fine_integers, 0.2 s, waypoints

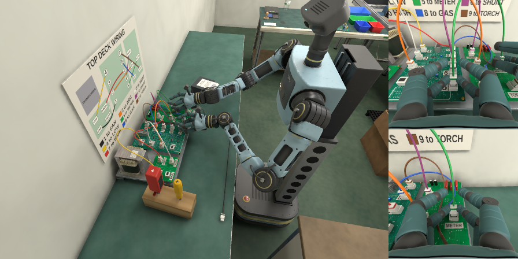R 645 -1 92, 94 -1 -35, -2 -100 0, 17, tips 19 -17 131, 19 17 131, -19 13 131, -19 -11 130. L 571 139 92, 97 -1 -26, -1 -100 0, 18, tips 19 17 131, 19 -17 131, -19 -12 131, -19 12 130. Base. Camera 371 840 822, 13 -67 -73, -98 -18 0
64451,-101,9207,25747,-216,17871,1741,1865,-1710,13090,1857,1651,13097,-1857,1260,13068,-1857,-1141,13039,57103,13867,9162,24863,-155,19111,1754,1866,1714,13150,1857,-1661,13135,-1857,-1195,13057,-1857,1212,13044,0,0,0

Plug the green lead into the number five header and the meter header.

63606,-82,8886,25764,-215,17841,1744,1866,-1657,13091,1857,1671,13104,-1857,-2875,9810,-1857,3013,9788,56480,13926,8920,24890,-157,19103,1788,1866,1713,13152,1857,-1665,13139,-1857,2947,9717,-1857,-2875,9851,-8,12,3
